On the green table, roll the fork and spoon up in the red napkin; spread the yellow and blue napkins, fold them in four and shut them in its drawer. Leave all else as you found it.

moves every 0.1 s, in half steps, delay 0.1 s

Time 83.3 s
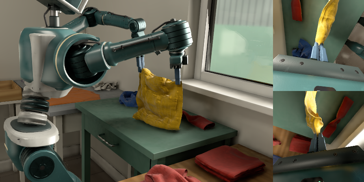C514 R546564552515598511529485595002e530511470 L507560587515598511419518445002e441498628

R486452463512530497500 L495458482507500490500e488466483
R486452463513528495500 L495460482507500490500
R484452464513528495500 L495460482506500492500
R485452462512530497500e478488452 L493460481506500492500
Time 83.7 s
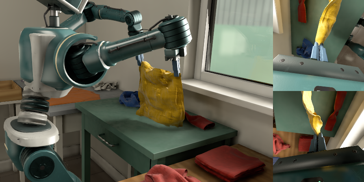C514 R544555546520597517545476586002e528509462 L507552584521597515420526446002e439493625

R484452459512530497500 L493458481507500490500
R482452459512530497500 L493458481507500490500
R480454458512530497500 L494458480507500490500
R482454459515530496500 L492460479507500490500
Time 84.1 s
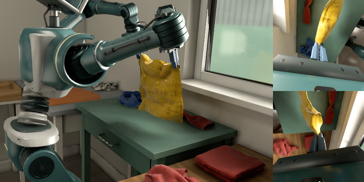C514 R540545537527594521561467572002e523507452 L505544580527594519422534447002e437488622

R481454456513528495500 L492460479507500490500e488472479
R482456459512526497500 L492462479506500492500e488472479
R488472474507518499500 L495476487
R495490491 L500492496501500498500
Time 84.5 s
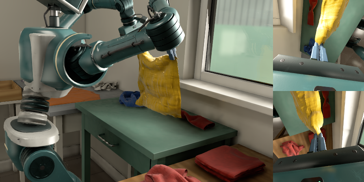C514 R536534527535591524574458552002e518508443 L503534575534591524425542449002e434482618

L502500501
hold
hold
hold
